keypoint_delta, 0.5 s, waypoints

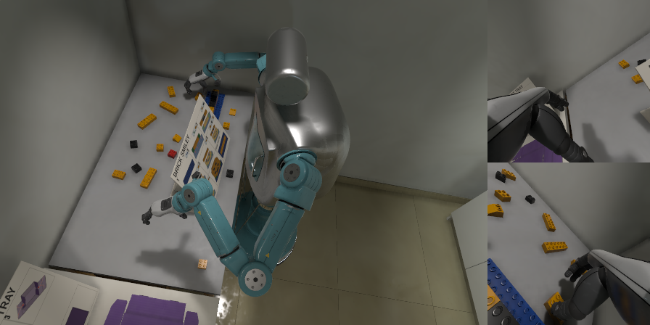R -114 1167 1185, 0 100 -1, -100 0 1, 52, tips 15 13 124, 21 80 126, 4 80 125. L -148 989 418, 1 100 0, 99 -1 12, 96, tips 15 12 123, 21 -106 124, 4 -106 125. Base. Camera 1232, 9 83 55, 99 -11 0

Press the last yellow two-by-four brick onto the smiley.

R362502542500501528499500478t500500500i500500500m500500500 L500500500
